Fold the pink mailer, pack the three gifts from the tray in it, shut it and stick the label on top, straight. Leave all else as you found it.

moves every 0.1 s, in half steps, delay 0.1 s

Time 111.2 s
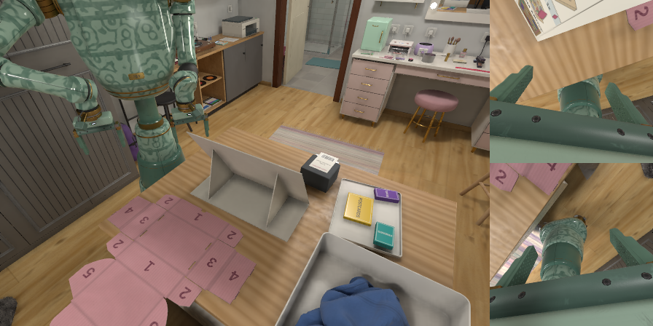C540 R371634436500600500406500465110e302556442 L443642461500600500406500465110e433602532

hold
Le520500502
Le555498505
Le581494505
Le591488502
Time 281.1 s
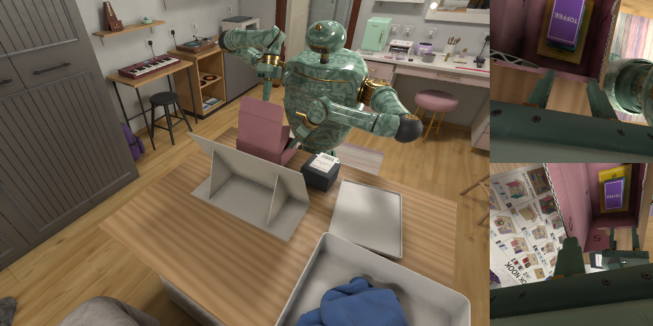C540 R517613483488593465555536575000e478577557 L547665482464590525557501582050e629619432

R521542529502500499500
R520556528494500505500
R516564523486500508500
R511566517485500510500
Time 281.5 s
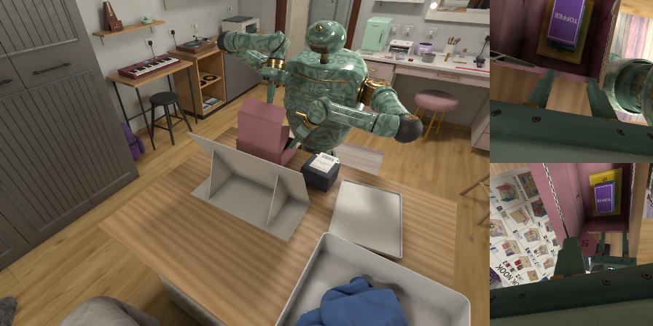C540 R521621489484590460554542573000e475580559 L547665482464590525557500582050e629619432

R506568508489502506500
R499566498495502504500
R494562492
R490554488
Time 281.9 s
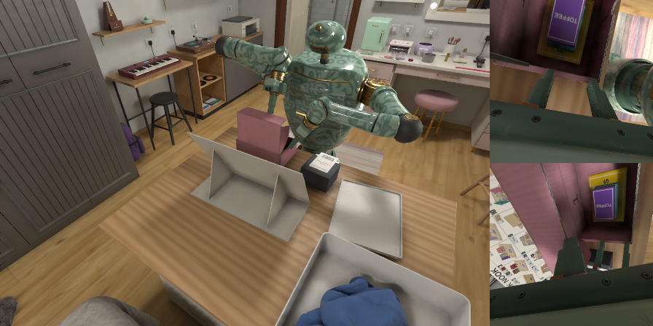C540 R521634490481587455553547570000e473584557 L547665482464590525557500582050e629619432

R490546485
R492530486
R495512494502500499500
R505476506512498493500
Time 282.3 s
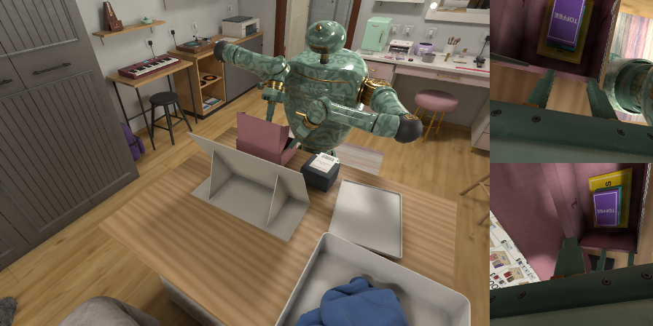C540 R520640488481588456553547570000e472588555 L547665482464590525557500582050e629619432

R511442517522498485540
R507412512526498482540
R499402498528498480540
R489422480529498479530
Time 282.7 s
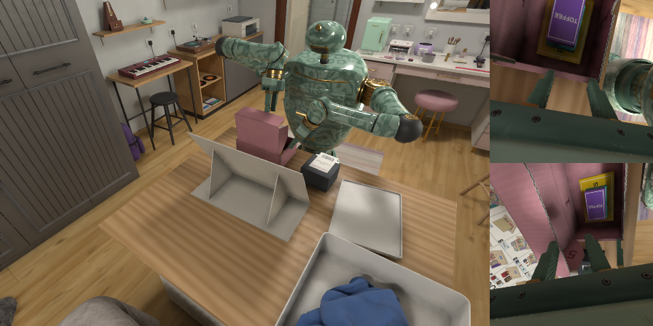C540 R521623490492596471557528578052e475581557 L547665482464590525557500582050e629619432

R483458473528498480500
R485484478516498488500
hold
R499502498500500500500
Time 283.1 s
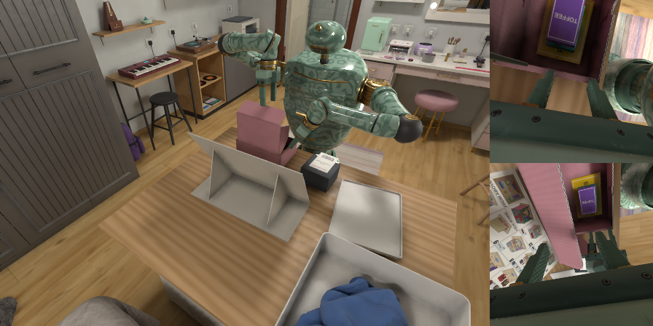C540 R518617486502599484558512581070e477579553 L547665482464590525557500582050e629619432

hold
R496504495
R484506480505500496500
R473510463512500493500
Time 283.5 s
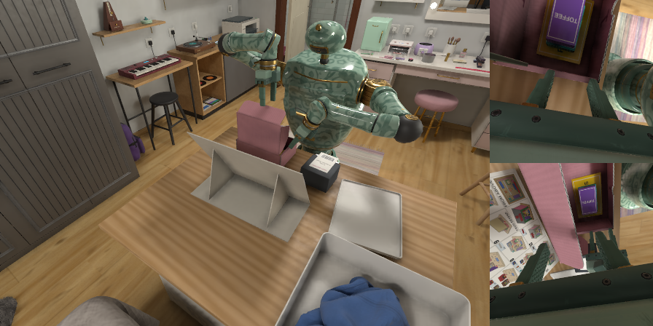C540 R517617484503599485558511581070e478580552 L547665482464590525557501582050e629619432

R467514452515500490500
R469518455512500490500
R487534480
R507552509502500499500
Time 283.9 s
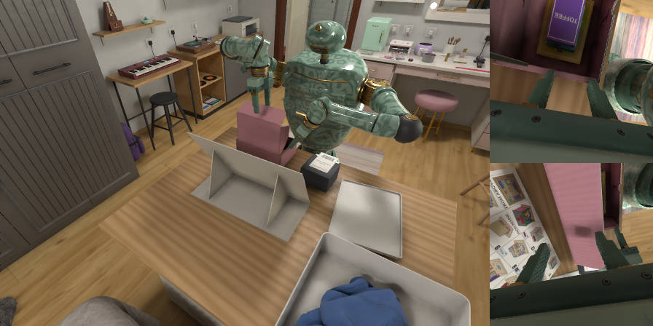C540 R512620477509599493558500581070e480581546 L547665482464590525557500582050e629619432

R523566532
R529572543
R532576546
R531574545
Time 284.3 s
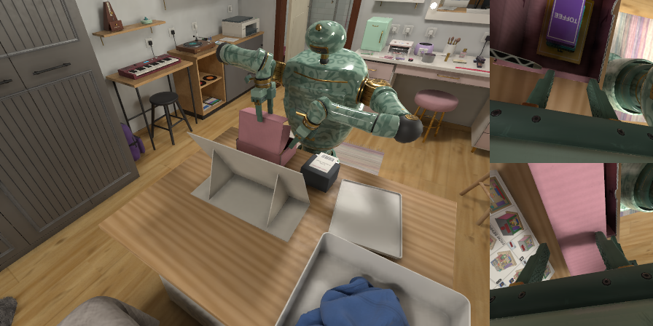C540 R518635485509599493558500581070e474589549 L547665482464590525557500582050e629619432

R527572540e485524510
R523570532
R520566528
R518568526503500500500
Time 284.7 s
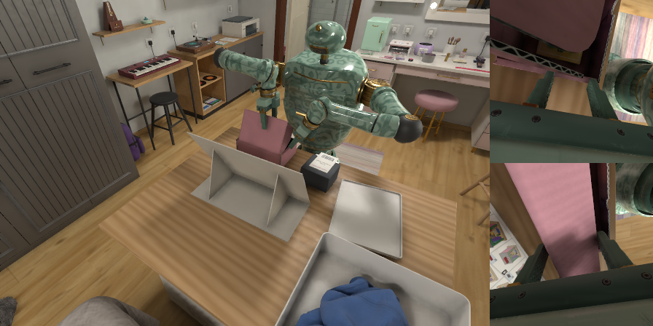C540 R523648492507599492558502582071e471595550 L547665482464590525557500582050e629619432

R513560520494500505500
R508552514482500512500
R507542512475502517500
R507536509477502516500
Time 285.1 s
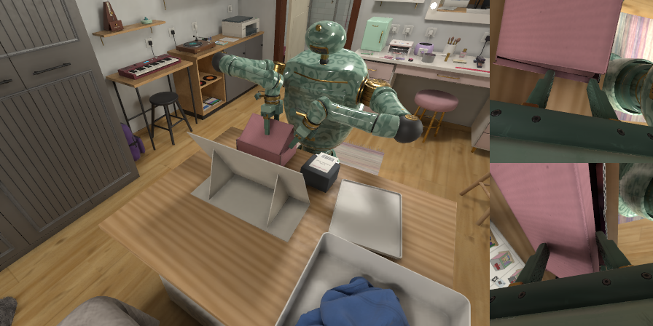C540 R525658495499598480557517580071e469598551 L547665482464590525557500582050e629619432

R510524512
R515516522503500498500
R521514529515500490500
R522514531520500487500
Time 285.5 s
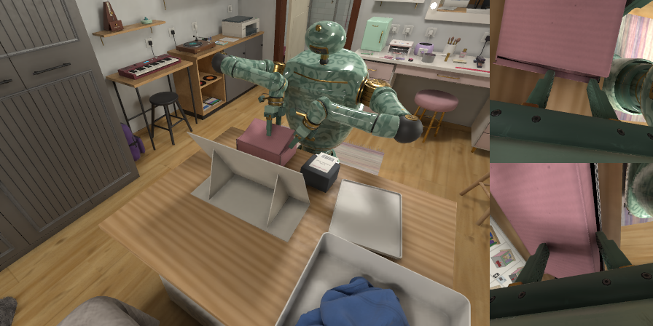C540 R528661499497597478557520579070e469599550 L547665482464590525557500582050e629619432

R518518526520498487500
R512522518518498488500
R506524511515500490500
R504522505512500493500
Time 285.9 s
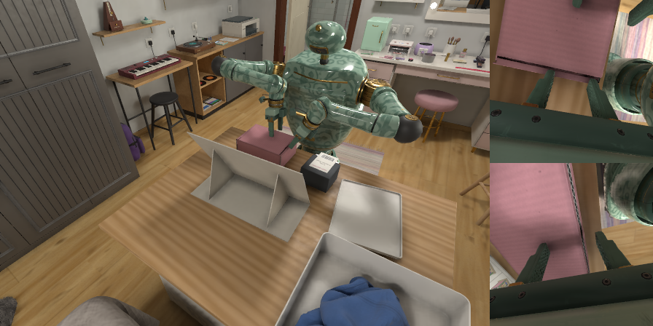C540 R531664503506599490558505581070e468602550 L547665482464590525557500582050e629619432

R501516502508500494500
R500510500505500496500
R500508500
hold
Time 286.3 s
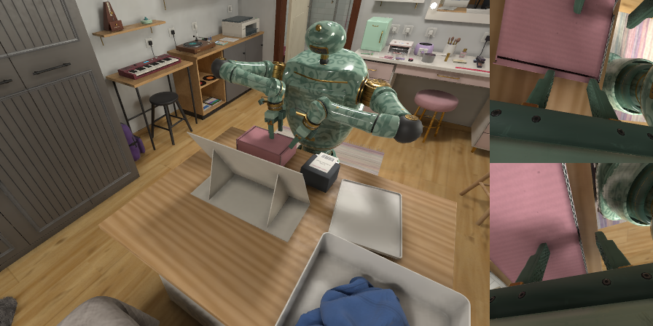C540 R531666503508599493558501582070e468604549 L547665482464590525557500582050e629619432

hold
R500490500 L501504502
R500470500 L501486502
R500456500 L501466502
R501458502 L501458502
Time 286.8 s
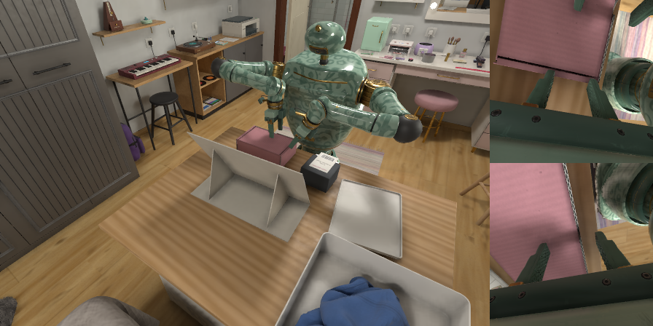C540 R531662503508599494558500582070e468601550 L547663482465590525557500582050e629616432

R501474502 L501474502
hold
L500502500
hold
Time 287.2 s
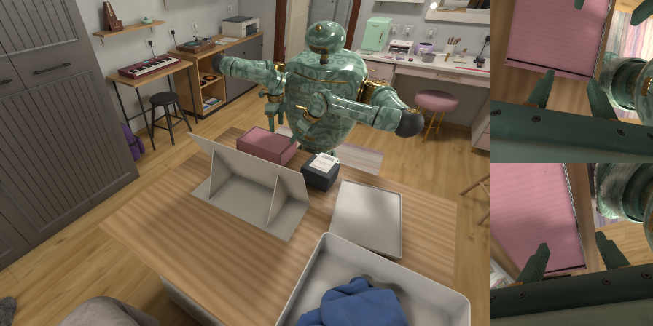C540 R531657503508599494558500582070e469599551 L547658482465591524557500582050e628614432

hold
hold
R500504500
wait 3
B496499502
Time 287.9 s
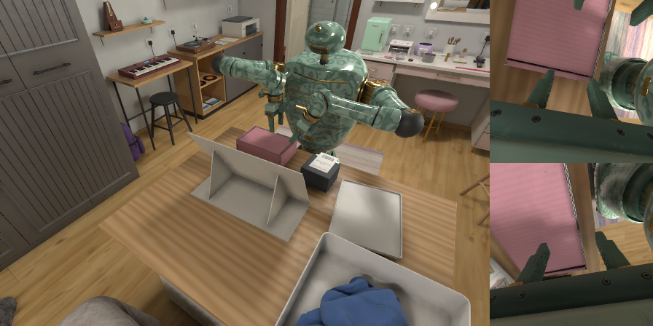C540 R531657503508599494558500582070e469599551 L547658482465591524557500582050e628614432

B486496509
B472492520
B458487529
B448484535
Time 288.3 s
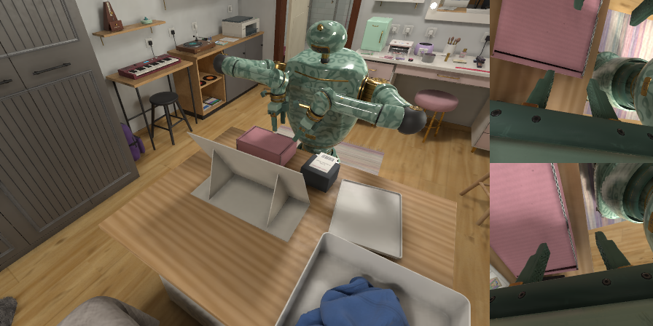C540 R536657508509599494555500584070e471599553 L553658487465591523554499584050e634614438

B444482538
B446483537
B451485534
B461488526
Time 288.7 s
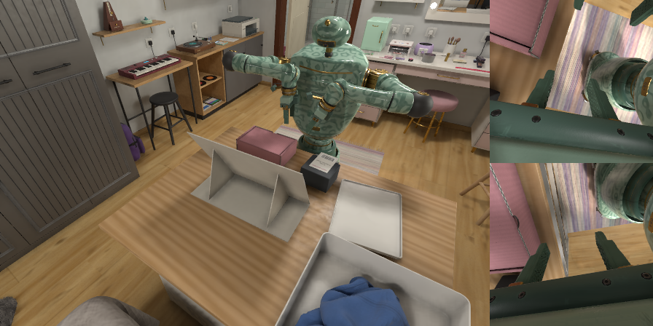C540 R551657526509599495545501590070e482599563 L571658508462591519544500590050e659614471

B474492518
hold
hold
hold
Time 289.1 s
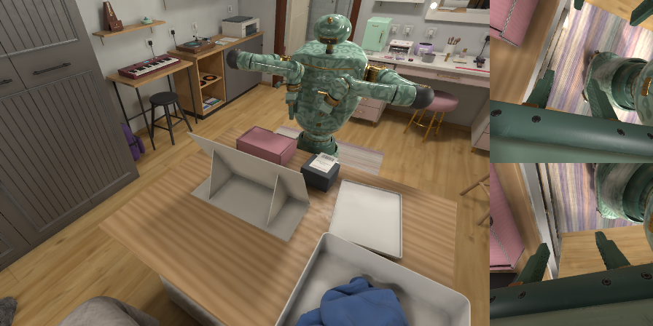C540 R555657531509599495542501591070e485599566 L575658513461591517541500591050e664614479

hold
hold
hold
R500504500
